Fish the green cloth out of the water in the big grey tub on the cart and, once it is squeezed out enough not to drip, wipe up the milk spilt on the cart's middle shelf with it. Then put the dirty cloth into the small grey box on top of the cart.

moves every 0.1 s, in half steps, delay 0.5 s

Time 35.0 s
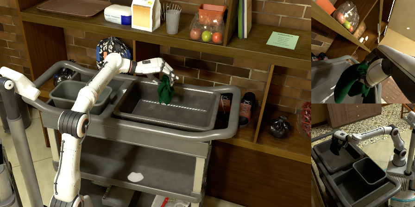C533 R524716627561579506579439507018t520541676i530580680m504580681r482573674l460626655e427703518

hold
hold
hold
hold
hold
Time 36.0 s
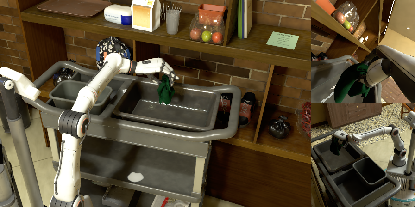C533 R524716627561579506579439507018t520541676i530580680m504580681r482573674l460626655e427703518

hold
hold
hold
hold
hold
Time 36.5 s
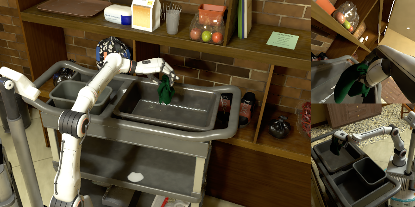C533 R524716627561579506579439507018t520541676i530580680m504580681r482573674l460626655e427703518

hold
hold
hold
hold
hold
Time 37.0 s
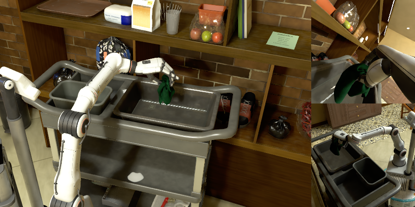C533 R524716627561579506579439507018t520541676i530580680m504580681r482573674l460626655e427703518

hold
hold
hold
hold
hold
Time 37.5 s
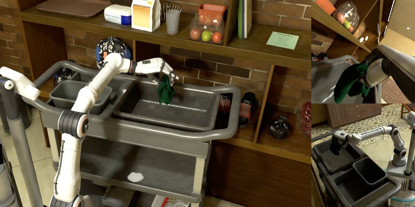C533 R524716627561579506579439507018t520541676i530580680m504580681r482573674l460626655e427703518

Rt505531491i499476491m502483492
Rt504524494i499479493m502485493l501501500
Rt503519496i498482494m502487494
Rt502516496i498484494
Rt502515497i498485495m501488495
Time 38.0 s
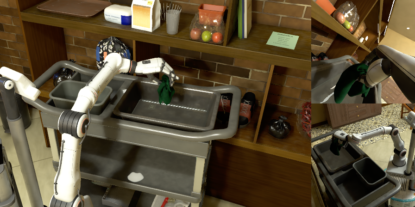C533 R524716627561579506579439507018t520541676i530580680m504580681r482573674l460626655e427703518

Rt502514497i499486495m501489495l501502499
Rt502514498i498487496
Rt501513498i499488496
R499498498500500500500
Rt501514498m500491496
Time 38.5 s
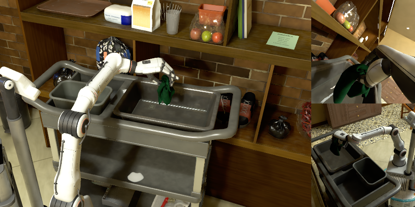C533 R524716627561579506578438507020t521538676i531579680m505579681r482572674l460626655e427703518

hold
Rt501514497
hold
R495490486
R490480466500504498500
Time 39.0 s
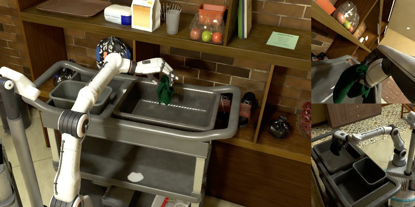C533 R524716627561579506579439507022t521535677i531578680m505578681r482571673l460624656e427703518

R482468442t501514498
R474460425503506497500
R467456411503508497500
R460460407501508496500i499491497
R454464408500506498500
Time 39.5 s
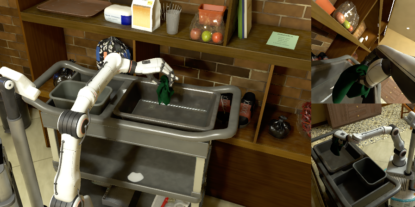C533 R523715624561579505578438507022t521534677i531578680m505577681r482570673l460624656e426703516

R447472408502506499500
R441480408502506499500
R436490411502506499500
R433500417502504500500
R430512420502504500500
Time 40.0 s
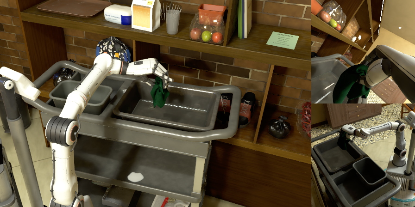C533 R514705602564577504577436501022t520534677i531578680m505577681r482570673l460624656e419698496

R426526425504502501500
R424542433504502501500
R429558447503502503500
R433574462503500503500
R438586478503500503500
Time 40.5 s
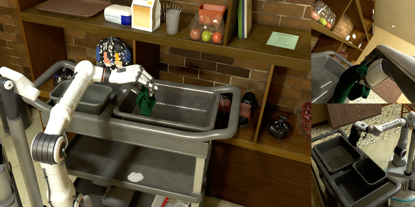C533 R496703579566575505575434497022t519534677i531578680m505577681r482570673l460624656e414699471

R441590489501500502500
R445596498502500500500
R447596505502498500500
R449598507502498500500
R450596510502500499500
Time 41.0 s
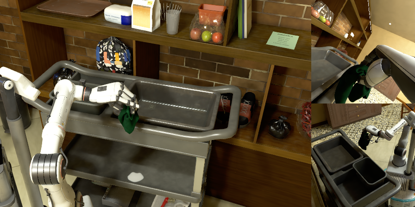C533 R477720566567574510574433494022t519534677i531578680m505577681r482570673l460624656e419704454

R451598512503500497500
R453600513503498497500
R453602513503498497500
R455602515503498495500
R458604518504498493500
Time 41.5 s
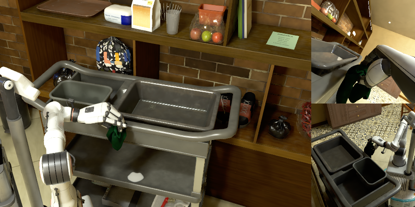C533 R463745567569571513573432493022t519534677i531578680m505577681r482570673l460624656e425702459

R462604519504498491500
R470604521504496491500
R480602522504494491500
R492600525504492493500
R505600530503490495500
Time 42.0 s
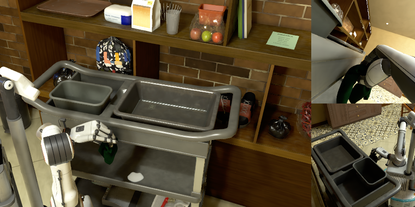C533 R451772572573566517568427492022t520534677i531578680m505577681r482570673l460624656e419698481

R519594540501486496500
R530582551498486501500
R538574561494486507500
R544566569491484512500
R546560570488484515500
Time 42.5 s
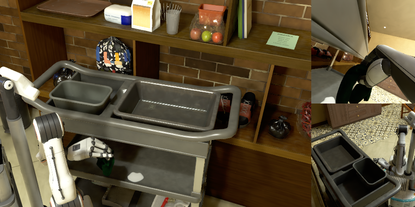C533 R447800579579557525560420491022t520534677i531578680m505577680r482570673l460624656e403702514

R545562565485486517500
R540568560480484520500
R532574552478484523500i499491497
R526576544478486523500
R520574536476486523500
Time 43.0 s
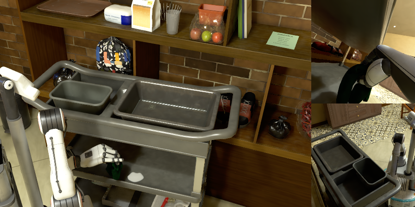C533 R458821596571563531565424504022t522534678i531578680m505576680r482570673l460624656e403711533

R514564526479488519500
R510548519485490517500
R505532512489492512500
R500510506
hold
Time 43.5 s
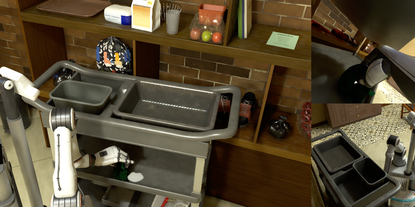C533 R465843610554581524576441527021t524533678i531576679m505575679r482570673l460624656e411716541

R500498500500498502500
hold
hold
hold
R505498503
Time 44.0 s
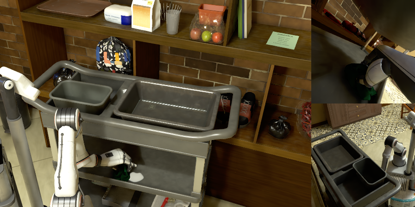C533 R466851612546586520579449535021t524533678i531576679m505575679r482570673l460624656e414717543

R516500510
R528500511
R540500506t498514497
R550498498
R560500493
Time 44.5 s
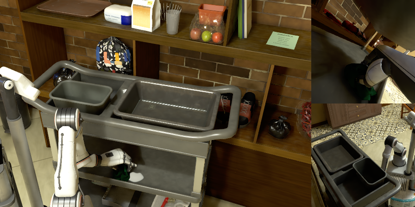C533 R467851613546587520579450535021t524533678i531576679m505575679r482570673l460624656e415717543

R565500488
R569502483
R566500478
R561502472
R553502470
